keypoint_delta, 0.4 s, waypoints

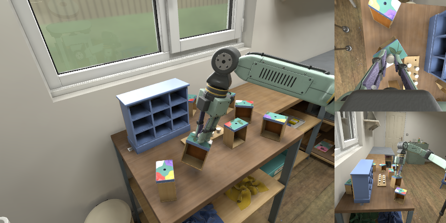R 77 369 489, -28 96 -2, -50 -13 86, 19. Base. Camera 528, -5 48 87, 100 10 0

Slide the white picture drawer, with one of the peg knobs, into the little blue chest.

R536499511413463532445466506 B500500500
